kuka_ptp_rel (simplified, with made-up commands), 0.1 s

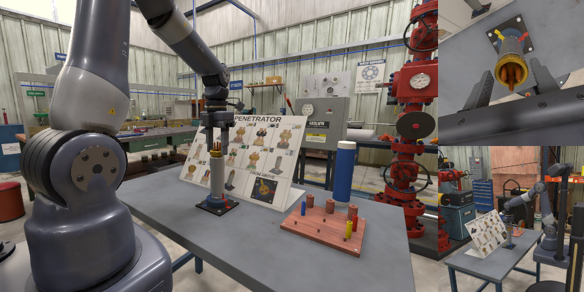R joints -6 21 95 0 64 -165, 450 40 191, 0 -1 -100, -16 -99 1, 57. Torso joints 421. Base. Camera -39 -364 319, 76 62 -18, 63 -78 -1

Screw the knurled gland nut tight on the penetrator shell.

PTP_REL {A1 -0.05, A2 -0.06, A3 0.02, A4 -0.12, A5 0.05, A6 0.05}
